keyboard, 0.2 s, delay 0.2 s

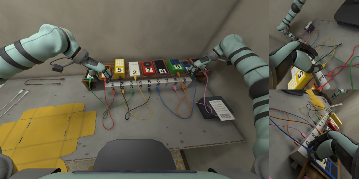R 376 407 425, 0 100 0, -99 0 -10, 7, tips 14 29 104, 23 47 106, 5 50 105. L -149 316 285, 0 100 0, -100 0 4, 28, tips 13 -19 104, 20 -60 105, 6 -60 105. Base. Head 0 48. Camera 534, 0 81 59, 100 0 0

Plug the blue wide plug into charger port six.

R> a1 w3 x7 index 0 -1 -1 middle 0 -1 -1 L> x1
